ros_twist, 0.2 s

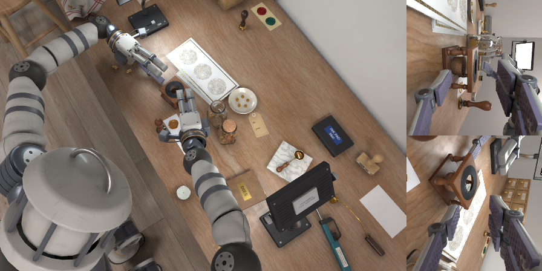R 461 245 844, 33 84 -44, 16 40 90, 38. L 444 379 814, 34 -93 -15, 6 -14 99, 58. Camera 291 -118 1707, 17 27 -95, 85 -53 0

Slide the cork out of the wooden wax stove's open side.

right_twist: {linear: {x: 0.026, y: 0.040, z: -0.073}, angular: {x: 0.00, y: 0.00, z: 0.00}}
right_gripper: {position: 0.038}
left_twist: {linear: {x: 0.005, y: -0.050, z: -0.001}, angular: {x: 0.00, y: 0.00, z: 0.00}}
left_gripper: {position: 0.058}
